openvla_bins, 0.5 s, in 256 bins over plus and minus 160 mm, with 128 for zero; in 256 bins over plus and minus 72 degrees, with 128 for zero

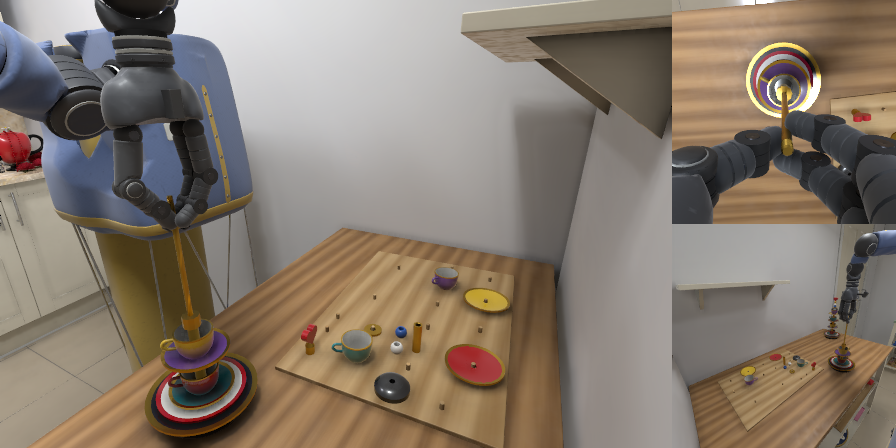R -211 -13 474, 2 94 35, 60 -29 75, 0, tips 0 -9 176, 15 10 178, -15 2 175. Base. Camera 475, -1 -94 -35

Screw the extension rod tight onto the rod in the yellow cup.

123 129 126 129 214 160 0 128 128 128 128 128 128 128 128 128 128 128 128
